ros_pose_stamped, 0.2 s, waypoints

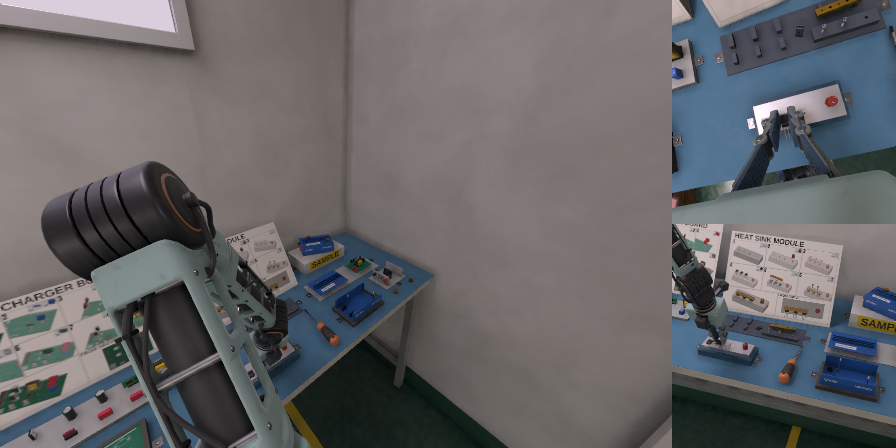R 392 -246 920, 42 -14 -90, -31 -95 0, 15. Base. Camera -34 55 1570, 46 -78 -42, -86 -50 0
pose: {position: {x: 0.3917, y: -0.2457, z: 0.9195}, orientation: {x: 0.962, y: -0.151, z: 0.224, w: 0.036}}
gripper: {position: 0.0148}
base: {forward: 0.0000, left: 0.0000, turn_left: 0.000}

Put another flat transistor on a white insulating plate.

pose: {position: {x: 0.3917, y: -0.2458, z: 0.9126}, orientation: {x: 0.962, y: -0.153, z: 0.221, w: 0.037}}
gripper: {position: 0.0000}
base: {forward: -0.0001, left: -0.0005, turn_left: 0.000}
